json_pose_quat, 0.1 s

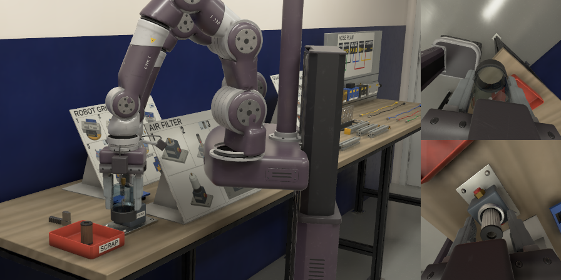R 351 26 90, -1 -1 -100, 60 -80 1, 54. L 303 321 162, -1 1 -100, 100 2 -1, 53. Base. Camera 11 1606 595, 8 -97 -21, -100 -9 3
{"right": {"position": [0.351, 0.026, 0.090], "rotation": [0.004, 0.949, 0.315, -0.005], "gripper": 0.054}, "left": {"position": [0.303, 0.321, 0.162], "rotation": [0.007, -0.700, -0.714, -0.001], "gripper": 0.053}, "base": [0.000, 0.000, 0.000]}

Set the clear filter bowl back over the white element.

{"right": {"position": [0.351, 0.026, 0.101], "rotation": [0.004, 0.949, 0.315, -0.004]}, "left": {"position": [0.309, 0.289, 0.174], "rotation": [0.007, -0.730, -0.684, 0.000], "gripper": 0.047}}
